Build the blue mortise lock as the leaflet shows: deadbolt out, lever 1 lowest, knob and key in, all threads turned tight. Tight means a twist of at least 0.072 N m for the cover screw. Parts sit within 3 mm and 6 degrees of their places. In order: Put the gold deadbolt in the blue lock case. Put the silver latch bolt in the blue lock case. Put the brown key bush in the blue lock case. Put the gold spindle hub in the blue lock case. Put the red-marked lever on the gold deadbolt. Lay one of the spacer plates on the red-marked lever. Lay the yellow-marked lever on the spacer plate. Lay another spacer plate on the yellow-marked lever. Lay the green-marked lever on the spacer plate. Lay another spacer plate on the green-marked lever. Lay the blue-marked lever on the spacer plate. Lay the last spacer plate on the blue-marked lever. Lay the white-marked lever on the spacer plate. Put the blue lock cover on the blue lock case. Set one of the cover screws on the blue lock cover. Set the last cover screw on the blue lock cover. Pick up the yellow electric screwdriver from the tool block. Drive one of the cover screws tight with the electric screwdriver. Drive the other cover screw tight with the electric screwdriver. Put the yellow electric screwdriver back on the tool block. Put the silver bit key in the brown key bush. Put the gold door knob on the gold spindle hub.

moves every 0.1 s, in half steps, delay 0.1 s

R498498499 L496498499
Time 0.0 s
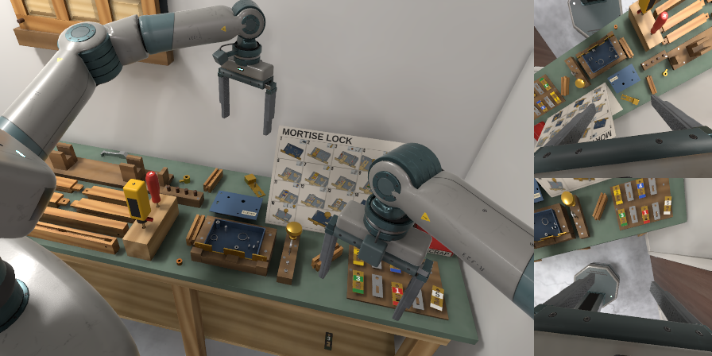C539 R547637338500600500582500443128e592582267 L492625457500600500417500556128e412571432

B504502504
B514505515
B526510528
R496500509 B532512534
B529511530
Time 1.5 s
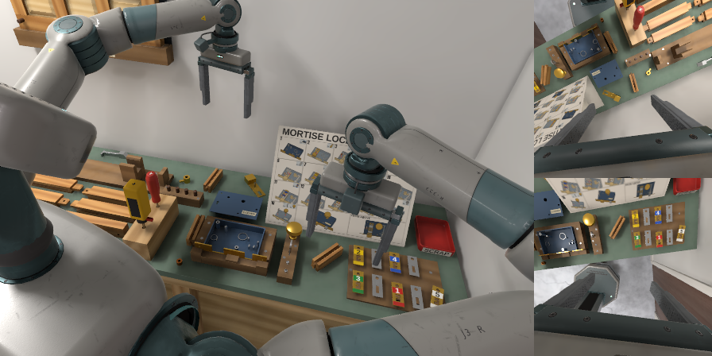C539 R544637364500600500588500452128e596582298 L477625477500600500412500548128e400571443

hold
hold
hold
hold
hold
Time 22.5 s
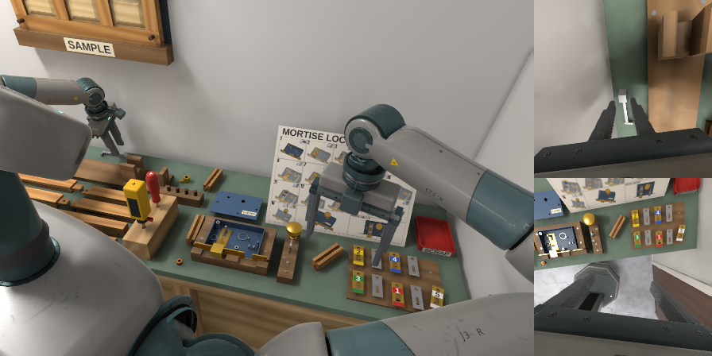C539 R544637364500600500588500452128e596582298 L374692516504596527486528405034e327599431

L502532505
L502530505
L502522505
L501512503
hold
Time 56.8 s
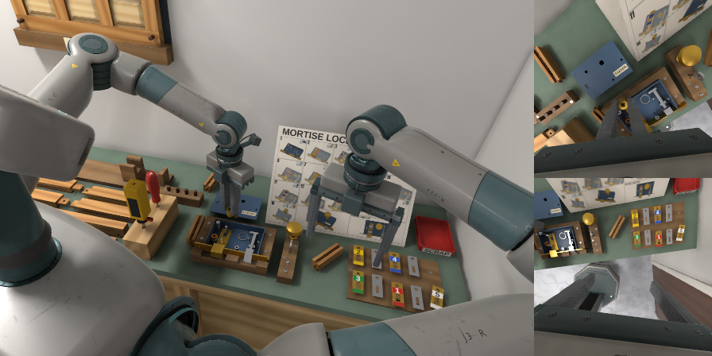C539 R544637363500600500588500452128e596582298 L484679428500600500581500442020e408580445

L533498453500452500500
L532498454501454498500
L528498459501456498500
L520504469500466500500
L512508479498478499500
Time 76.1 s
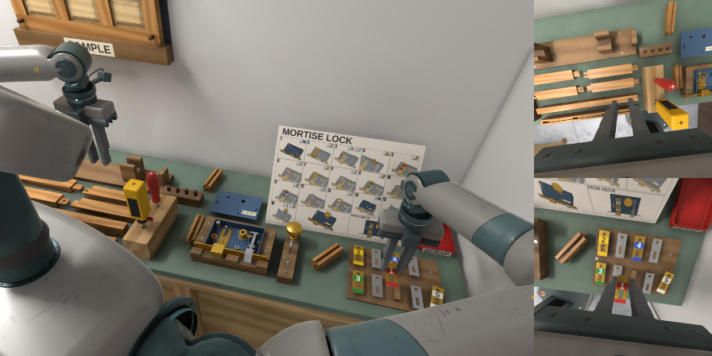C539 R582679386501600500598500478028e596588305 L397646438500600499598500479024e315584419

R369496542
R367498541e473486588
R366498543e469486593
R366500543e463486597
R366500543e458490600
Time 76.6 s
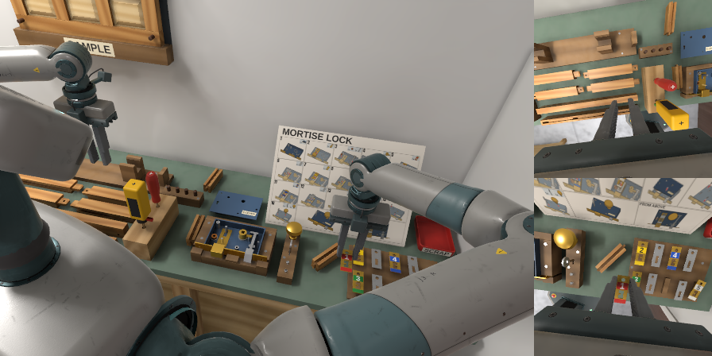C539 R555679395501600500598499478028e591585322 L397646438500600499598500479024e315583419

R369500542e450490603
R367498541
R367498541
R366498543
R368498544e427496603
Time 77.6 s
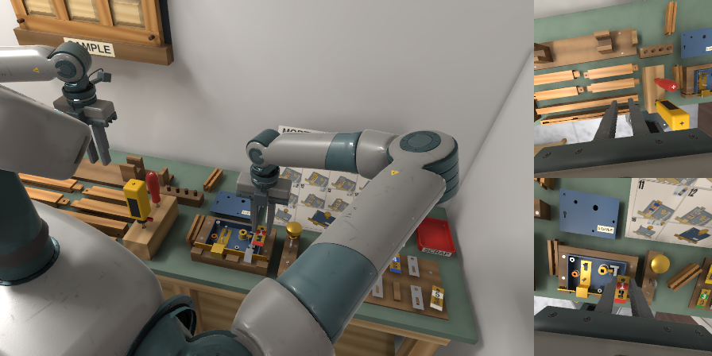C539 R500679413500600500598500478028e562583363 L397646438500600499598500479024e315584419

R379510537e406518578
R395520533e415522566
R429528522
R462532511
R487524501
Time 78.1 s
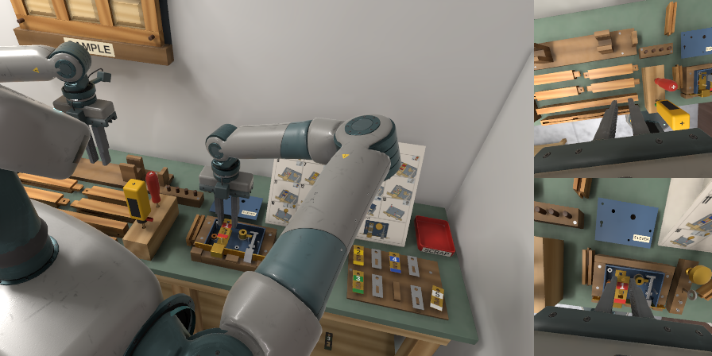C539 R481684420500600500598500478028e547586375 L397646438500600499598500479024e315583419

R496512499
hold
hold
hold
hold
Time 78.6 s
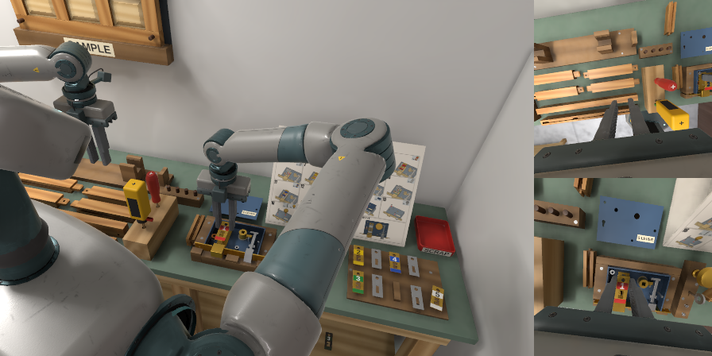C539 R480685420500600500598500478028e546587376 L397646438500600499598500479024e315583419

hold
hold
R503498497
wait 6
R501500496499500502500
R500504496
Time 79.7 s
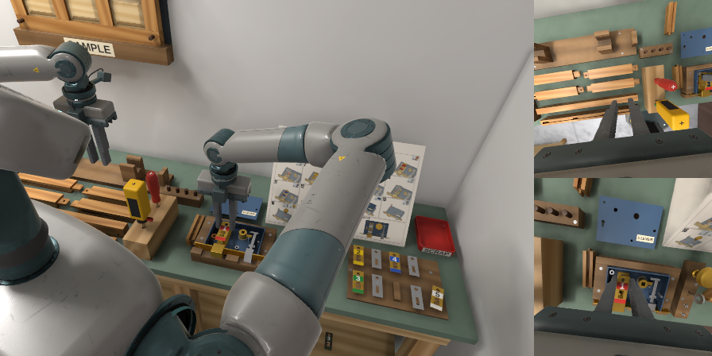C539 R481685420500600500598500479028e547587376 L397646438500600499598500479024e315583419

R500512496
R499520497
R501526498
R501526498
R501522496
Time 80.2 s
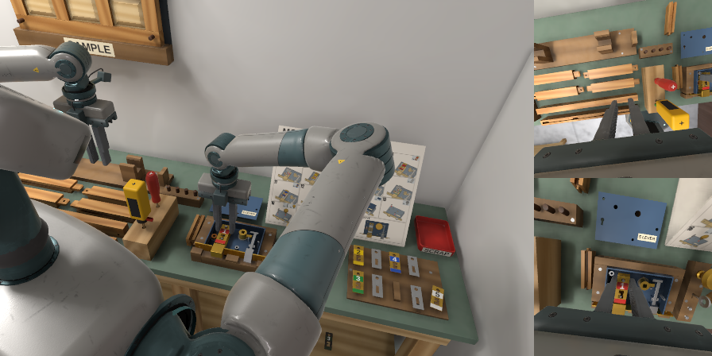C539 R480690420499600499598501478028e547591376 L397646438500600499598500479024e315583419

R501516496
hold
hold
R501500498
hold
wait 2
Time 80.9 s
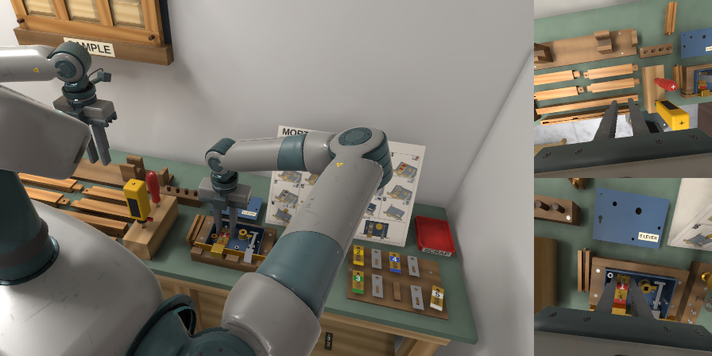C539 R480692420499600500598501478028e547592376 L397646438500600499598500479024e315583419

R501498498500500500510
R501498498500500500503
hold
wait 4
R499488497
R499478497
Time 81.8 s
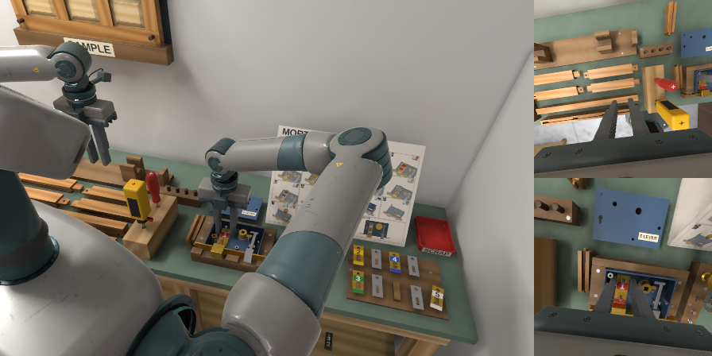C539 R480692420499600499598501478031e547592377 L397646438500600499598500479024e315583419

R501466498
R501458496
R504448495e503468493
R514440492e509462486
R547450484e535468470
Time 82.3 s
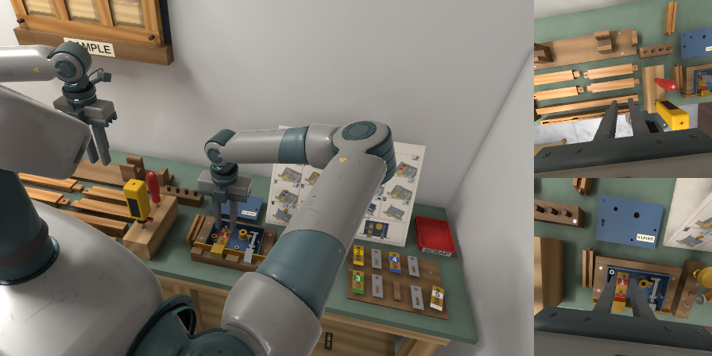C539 R481683420499600500598501478031e548586375 L397646438500600499598500479024e315583419

R583468472e566482450
R616486460e588490433
R630494455499500502504e594496422
R633498454
R633498454
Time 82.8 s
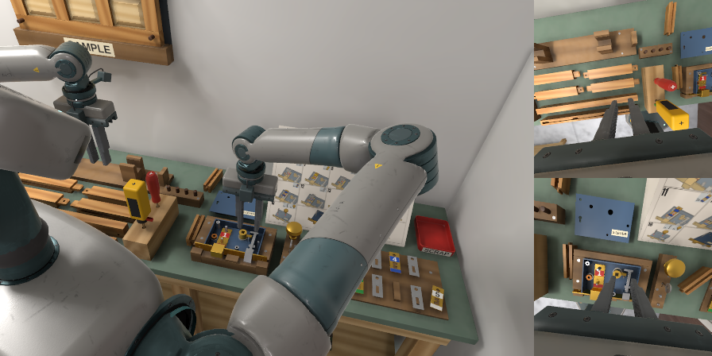C539 R502679413498600500598501478035e564583361 L397646438500600499598500479024e315583419

R633498454499500497500
R633498454e575502411
R633498454e569502409
R633498454e566504405
R634500452e563510402
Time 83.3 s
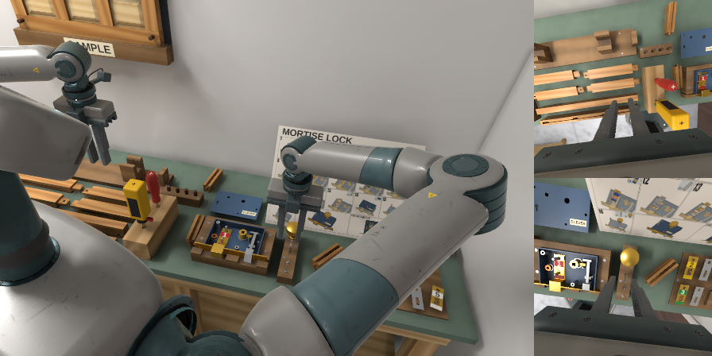C539 R529679404499600499598501479035e580584342 L397646438500600499598500479024e315584419

R635498455e556510404
R635500455e549508405
R635498455
R633498454
R633500454
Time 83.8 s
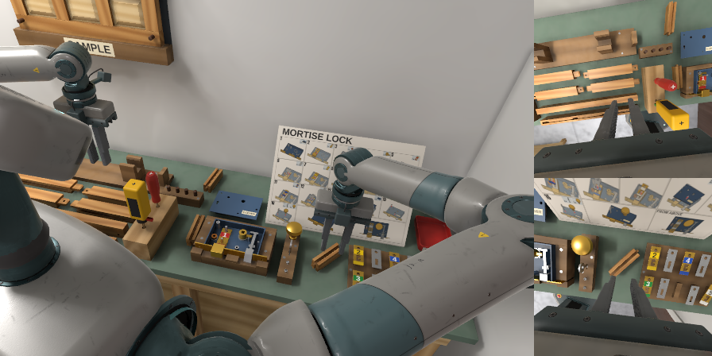C539 R557679395499600499598501479035e591586322 L397646438500600499598500479024e315584419

R633508454501502498500e528518421
R626520456e523524434
R603546464e517528451
R576568473e511538476
R544570485e505536498
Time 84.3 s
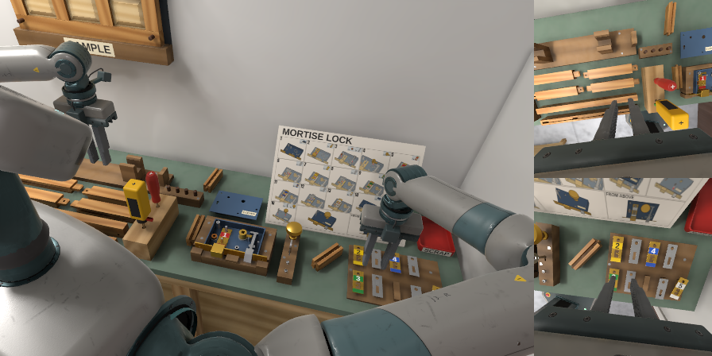C539 R580685388499600500597501478035e596591308 L397646438500600499598500479024e315584419

R521556491
R506532496
hold
hold
R498498499
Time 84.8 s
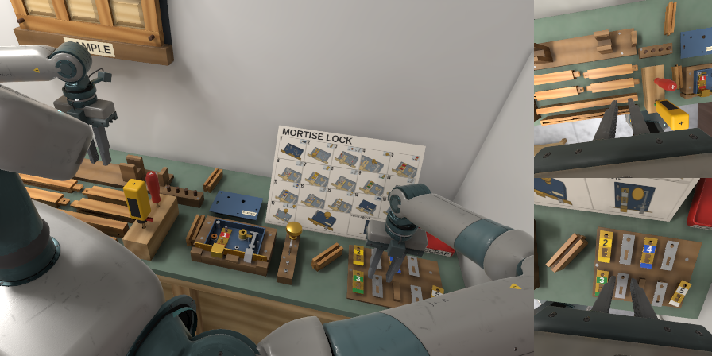C539 R583693387500600500597500478035e596595308 L397646438500600499598500479024e315583419

hold
hold
hold
hold
R498498499
hold
R498498499
R498498499
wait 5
R499508497
R500516496
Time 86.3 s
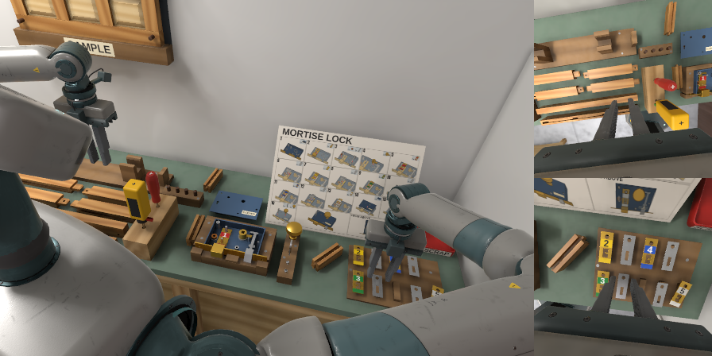C539 R583693387500600500597500478035e596595309 L397646438500600499598500479024e315583419

R500524496
R500522496
R501514498
R501506498
hold
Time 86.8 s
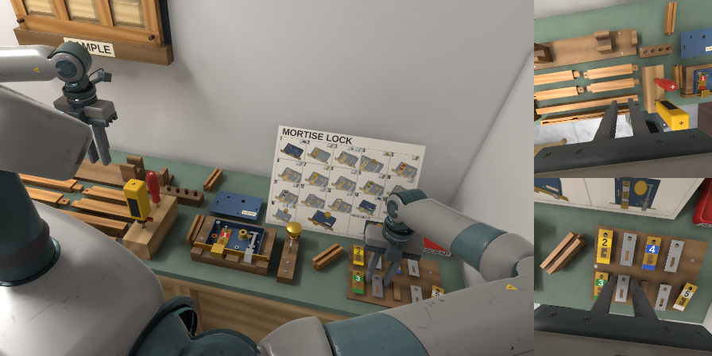C539 R583697387500600500597500478035e596597309 L397646438500600499598500479024e315583419

hold
R499498497500500500486
hold
hold
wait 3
R500488500
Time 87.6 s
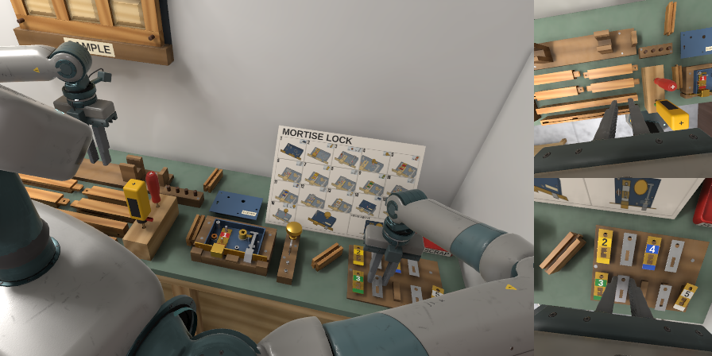C539 R583697387500600499597500478026e596597309 L397646438500600499598500479024e315583419

R500472500
R500444500
R494420500e498460489
R469410508
R439416515
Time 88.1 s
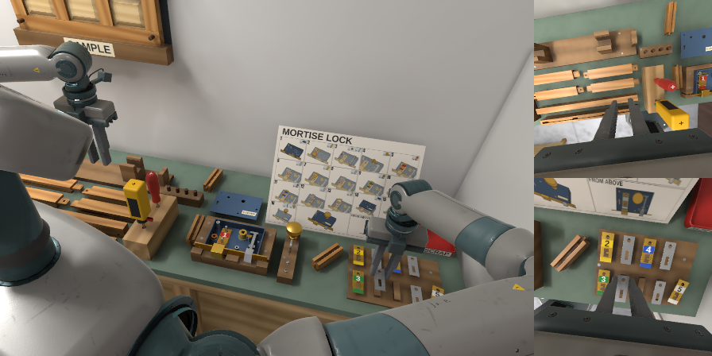C539 R583688387500600500597500478026e596594308 L397646438500600499598500479024e315584419

R406442527
R384468535e479476567
R372488539e474482580
R367496540e469486587
R367500540e463488593
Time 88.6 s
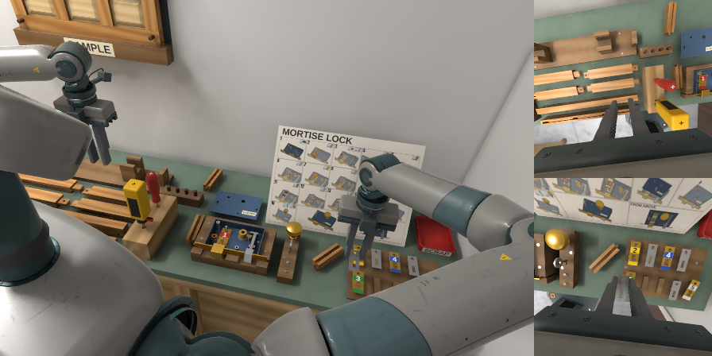C539 R560679394500600499597499478026e592586320 L397646438500600499598500479024e315583419

R367498540e457488595
R367498541e452490597
R367498540e448494598
R367498540e441494599
R367498540e435494599
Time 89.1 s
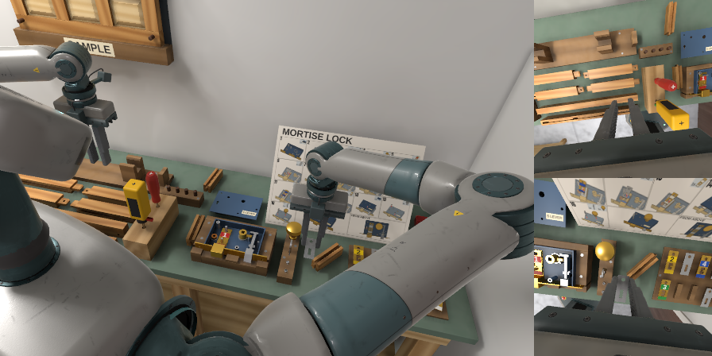C539 R533679403500600499597499478026e582584340 L397646438500600499598500479024e315584419

R367498540e428496599
R367498540e422502599
R367498540e420502594
R367498540e414506591
R367498540e406504589
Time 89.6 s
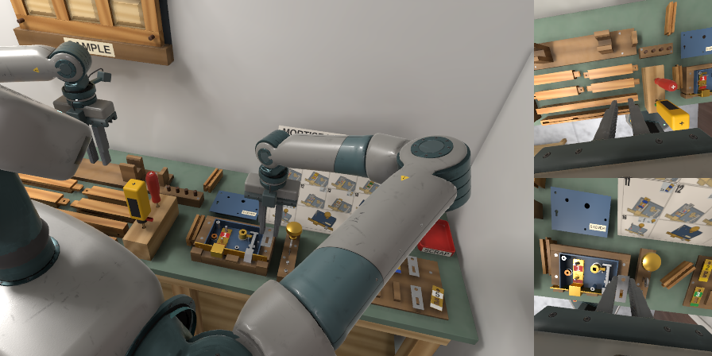C539 R505679412500600499597500478026e566583360 L397646438500600499598500479024e315583419

R370500538e404508583
R380510536e408512574
R396520531e418520563
R428530520
R462532509
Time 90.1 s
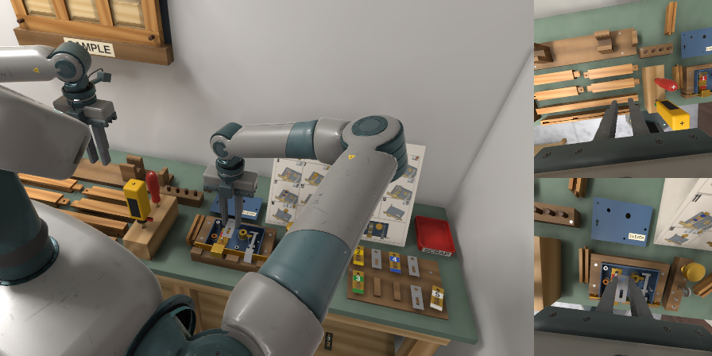C539 R482682419500600499598500478026e548585375 L397646438500600499598500479024e315583419

R487524501
hold
hold
hold
hold
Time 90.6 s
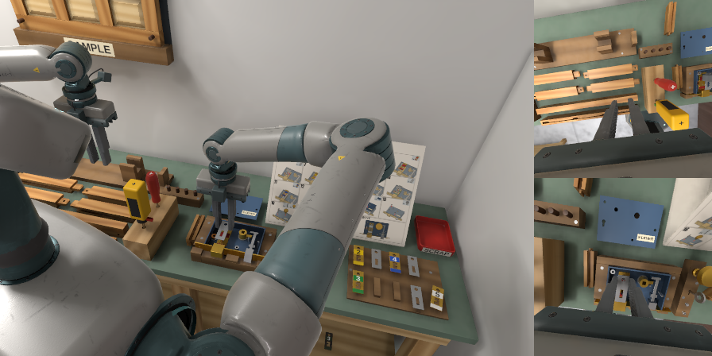C539 R480685420500600499597500478026e546587376 L397646438500600499598500479024e315583419

hold
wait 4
R503498497
hold
hold
hold
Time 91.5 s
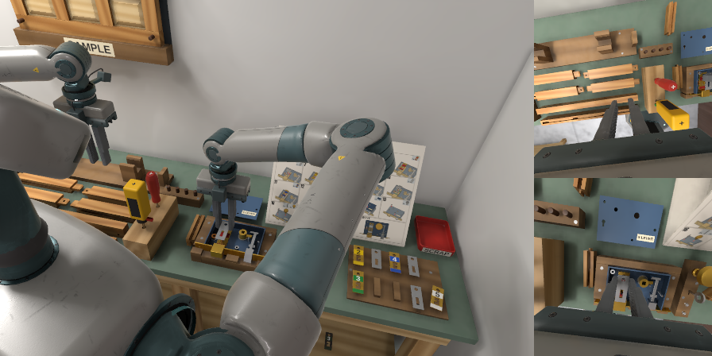C539 R480685420500600499597500478026e546587376 L397646438500600499598500479024e315583419

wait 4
R501506496
R501512496498500499500
R501522496
R501528498
R501528498
R501522498
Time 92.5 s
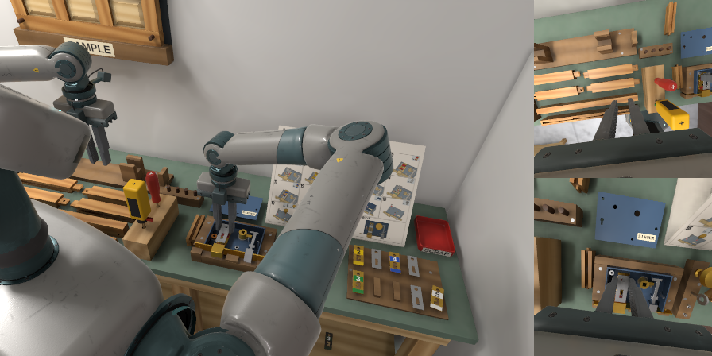C539 R480689420500600498598499478026e546591377 L397646438500600499598500479024e315583419

R501514498
hold
hold
hold
R501498496500500500510
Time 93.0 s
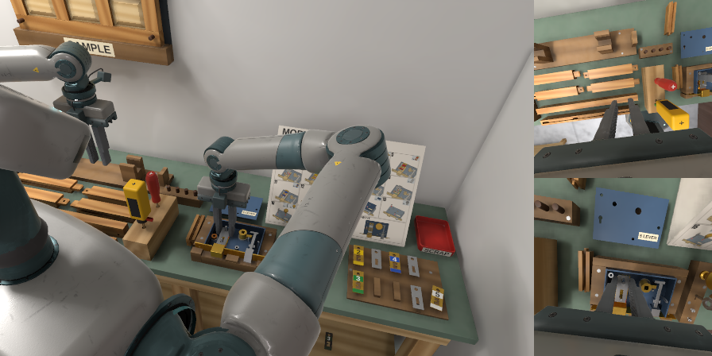C539 R480691420500600498597500478026e546592377 L397646438500600499598500479024e315583419

R501498496500500500503
hold
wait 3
R501490498
R501478498
R501466498
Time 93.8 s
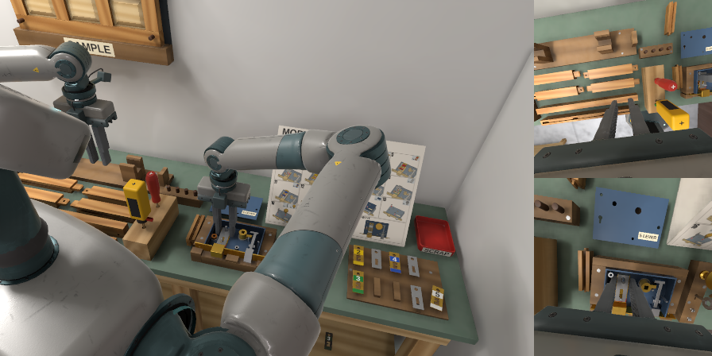C539 R480691420500600498597499478029e546591377 L397646438500600499598500479024e315583419

R501458498
R508448497e504464491
R519442494e512464485
R556452493e537470469
R592472488500500500506e565486452
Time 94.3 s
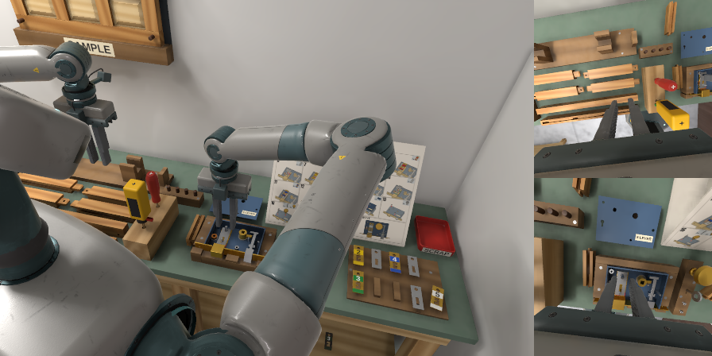C539 R482682420500600499597499478029e548585374 L397646438500600499598500479024e315583419

R623488487e580498441
R636496485e585504434
R638498486e581508432
R636498485e578508429
R636500485e572508429
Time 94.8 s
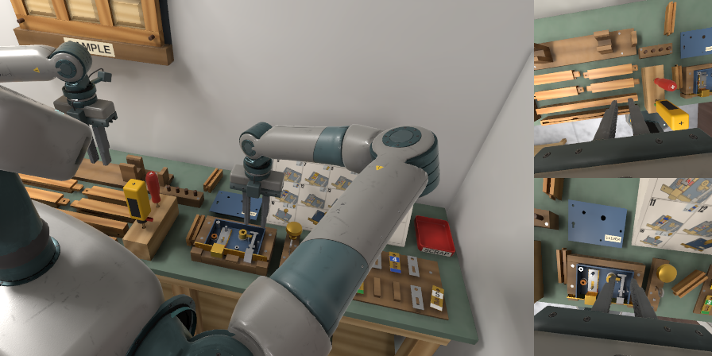C539 R507679418500600499597500478035e566584360 L397646438500600499598500479024e315583419

R639500484e568510427
R639500484503500499500e560510431
R638498486e557508430
R638498486
R638498486
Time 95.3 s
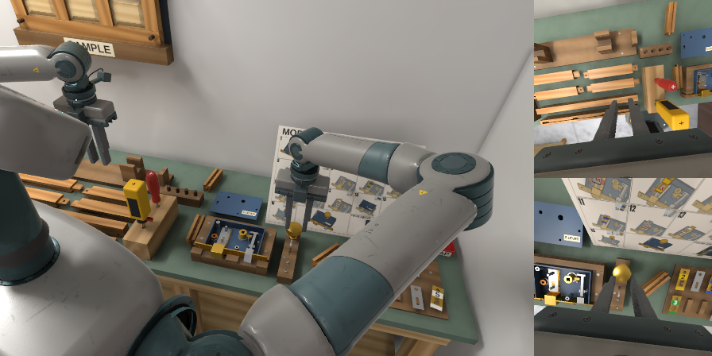C539 R532679415500600499598500478035e577586348 L397646438500600499598500479024e315584419

R639498484500500500500
R637500483
R636508485e529516451
R630520485
R607546489
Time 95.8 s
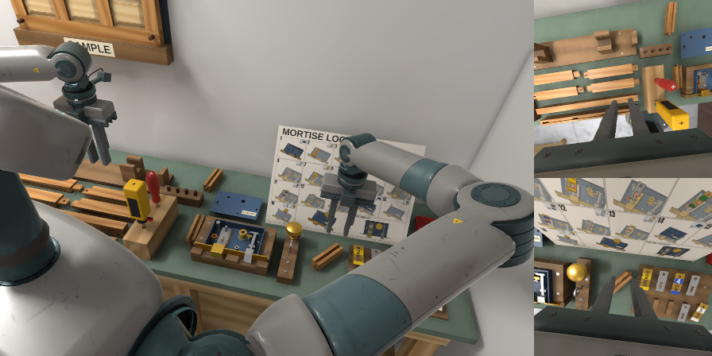C539 R563680413499600500598501478035e587590333 L397646438500600499598500479024e315584419

R576566490
R545568494
R521554495
R507530498
hold
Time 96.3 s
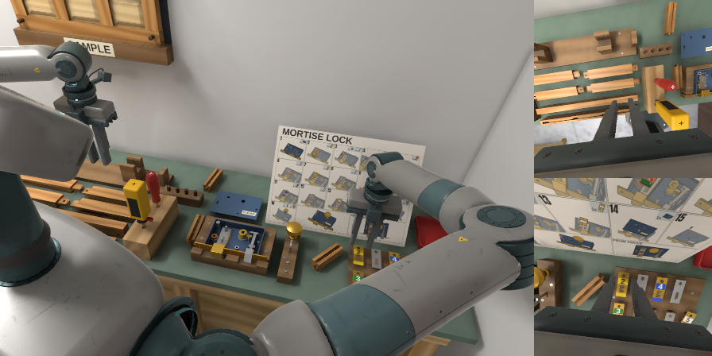C539 R576692411499600499598500478035e588597332 L397646438500600499598500479024e315584419

hold
R499500497
hold
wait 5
R501508498
R499516497
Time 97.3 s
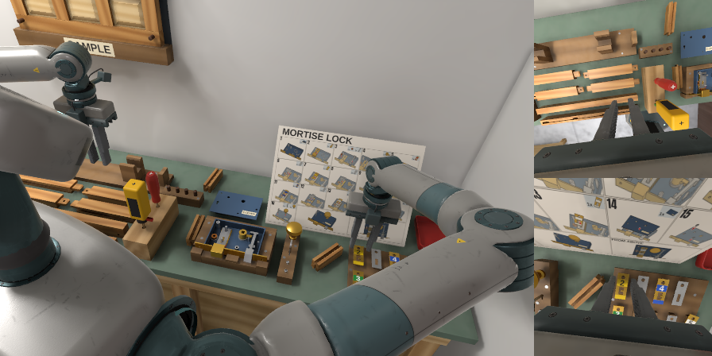C539 R576693411500600500598500478035e588598332 L397646438500600499598500479024e315584419

R499524497
R499522497e496512509
R501516498e496508509
Re495500507
Le504494501
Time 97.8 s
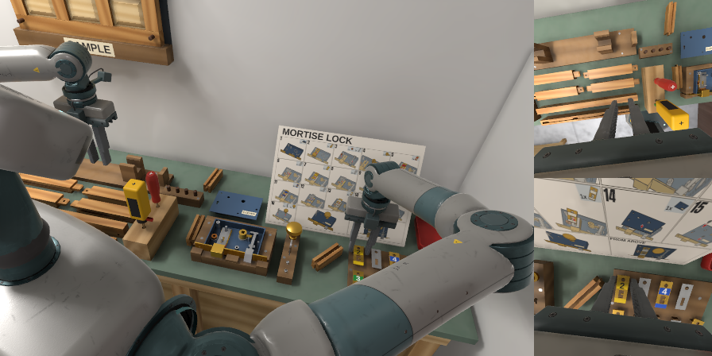C539 R576697411500600500598500478035e588599333 L397646438500600499598500479024e315583419

R499498497e499504504
Re499502502
hold
hold
R501498498502500501488
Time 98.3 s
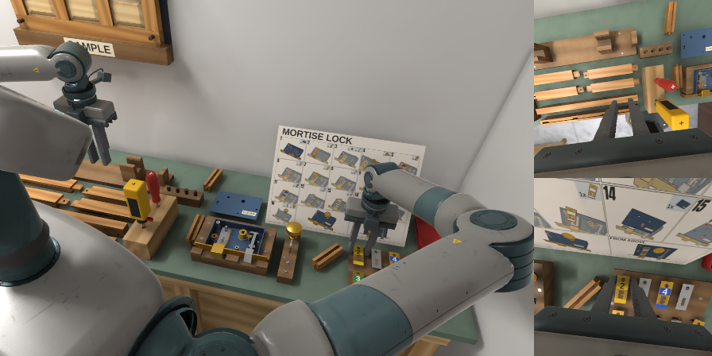C539 R576697411500600500598500478035e588599333 L397646438500600499598500479024e315583419

hold
hold
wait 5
R498500499
hold
hold
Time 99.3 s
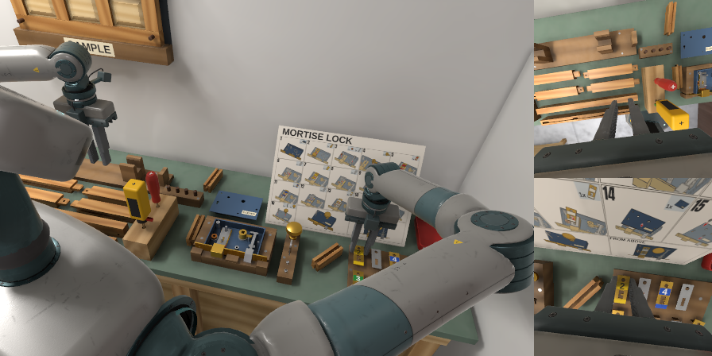C539 R576697411500600500598500478028e588599333 L397646438500600499598500479024e315583419

R498488499500500500500
R499474497
R499444497
R494420498
R470410499e495454502
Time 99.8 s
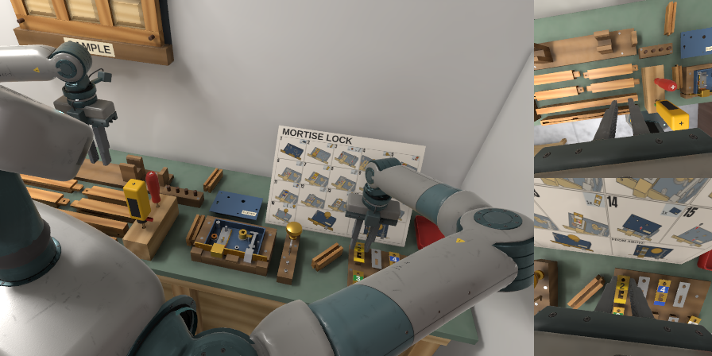C539 R576692412500600500598500478028e588598332 L397646438500600499598500479024e315583419

R439414503e487448512
R404440506
R381468510
R368488510
R363496510e464490561
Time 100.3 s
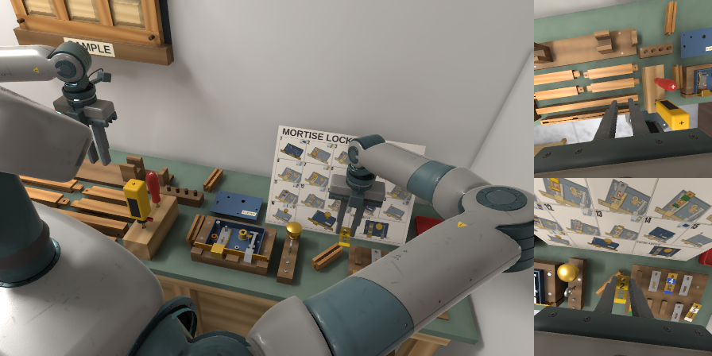C539 R557679413500600500598500478028e585588336 L397646438500600499598500479024e315583419

R362498508e458486565
R362498508
R362500508
R362498510
R364498508e440494574
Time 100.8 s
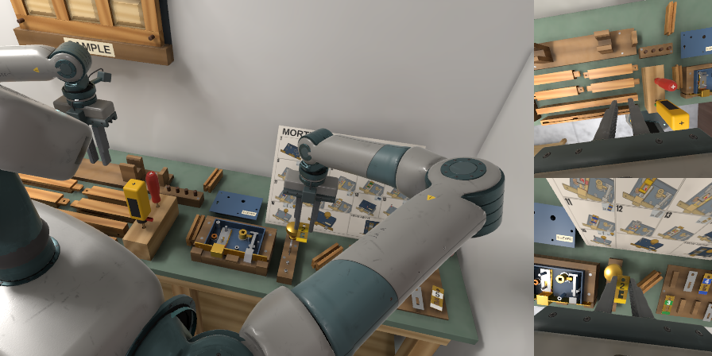C539 R529679416500600500598500478028e575586349 L397646438500600499598500479024e315583419

R364498508e433492575
R364498508e426494577
R362498510e422498575
R362498510e418502574
R364500508e415502571
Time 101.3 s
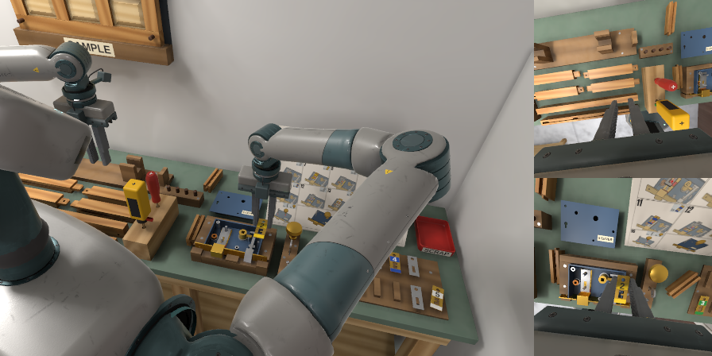C539 R501679418500600500598500478028e561584365 L397646438500600499598500479024e315583419

R376510506e418508565
R393520506
R428530503
R461532500
R487522499
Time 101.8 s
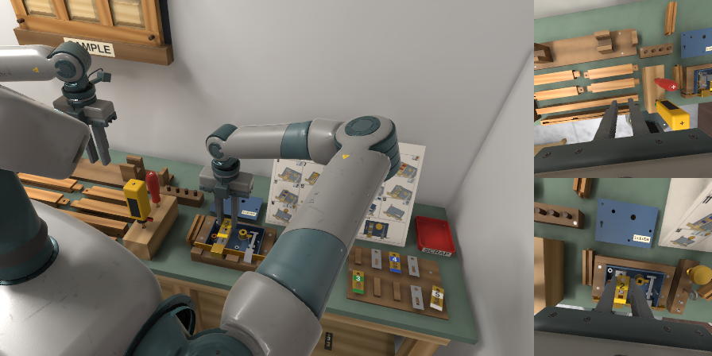C539 R481684420500600500598500478028e547586375 L397646438500600499598500479024e315583419

R496512499
hold
hold
hold
hold
